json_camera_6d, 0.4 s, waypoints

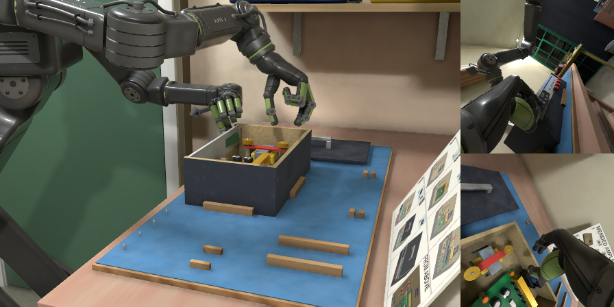R 118 -71 1059, -2 100 8, 100 2 6, 34, tips 16 22 124, 23 71 126, 6 71 125, -10 40 66, -22 39 60. L -10 -45 1199, 19 80 -56, 31 50 81, 0, tips 21 -44 81, 17 -47 124, 6 -44 75, -10 -40 66, -22 -39 60. Base. Camera 390, -1 -96 -29
{"right": {"position": [0.118, -0.071, 1.059], "rotation": [-0.061, -0.079, 0.995, 0.998, 0.018, 0.063], "gripper": 0.034, "thumb": [0.016, 0.022, 0.124], "index": [0.023, 0.071, 0.126], "middle": [0.006, 0.071, 0.125], "ring": [-0.010, 0.040, 0.066], "little": [-0.022, 0.039, 0.060]}, "left": {"position": [-0.010, -0.045, 1.199], "rotation": [-0.932, 0.327, 0.157, 0.311, 0.496, 0.811], "gripper": 0.000, "thumb": [0.021, -0.044, 0.081], "index": [0.017, -0.047, 0.124], "middle": [0.006, -0.044, 0.075], "ring": [-0.010, -0.040, 0.066], "little": [-0.022, -0.039, 0.060]}, "base": [0.000, 0.000, 0.000]}

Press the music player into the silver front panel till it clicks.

{"right": {"position": [0.146, -0.074, 1.107], "rotation": [0.166, -0.288, 0.943, 0.986, 0.036, -0.163], "gripper": 0.034, "thumb": [0.015, 0.022, 0.124], "index": [0.023, 0.071, 0.126], "middle": [0.006, 0.071, 0.126], "ring": [-0.010, 0.040, 0.065], "little": [-0.021, 0.039, 0.059]}, "left": {"position": [-0.010, -0.045, 1.200], "rotation": [-0.932, 0.327, 0.157, 0.311, 0.498, 0.810], "gripper": 0.000, "thumb": [0.021, -0.044, 0.082], "index": [0.017, -0.047, 0.125], "middle": [0.006, -0.044, 0.075], "ring": [-0.010, -0.040, 0.066], "little": [-0.022, -0.039, 0.060]}, "base": [0.000, 0.000, 0.000]}
